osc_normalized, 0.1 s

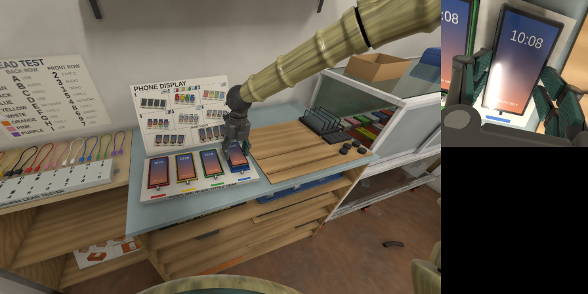R 675 -59 909, 1 0 -100, 24 -97 0, 70. Base. Camera 135 0 1391, 76 0 -65, 1 -100 0

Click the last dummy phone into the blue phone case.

[-0.007, -0.006, -0.019, 0.000, 0.000, 0.000, -0.11, 0.000, 0.000, 0.000]
